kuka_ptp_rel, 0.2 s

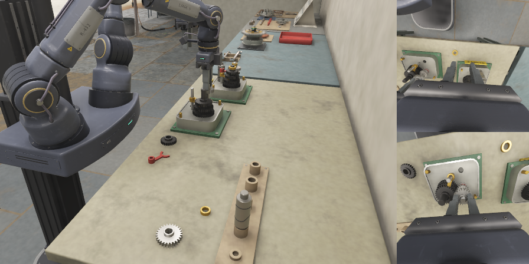R joints -53 59 -8 66 -7 70 53, 420 187 982, 0 0 -100, 4 100 0, 21. L joints -23 -14 -35 113 -29 76 -6, 286 376 1065, 0 0 -100, 1 100 0, 33. Torso joints 518. Base. Camera 679 -784 1358, -25 84 -49, 96 29 0

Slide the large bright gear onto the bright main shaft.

R: PTP_REL {A1 0.22, A2 0.84, A3 -0.02, A4 0.96, A5 -0.04, A6 -1.83, A7 0.07}
R: GRIP(0.2)
